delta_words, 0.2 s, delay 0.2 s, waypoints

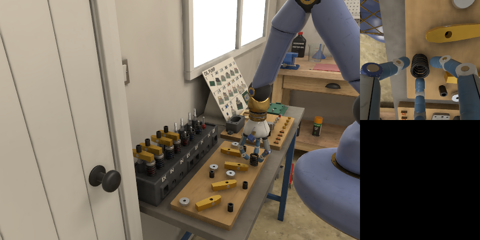R 256 535 877, 1 100 1, -56 0 83, 39, tips 0 -28 147, 24 14 146, -24 14 146. Base. Camera 594, -1 40 92, 100 3 0

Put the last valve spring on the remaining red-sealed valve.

R up 1 ccw 1 close 10t500506500i496498500m504498500 B500500500
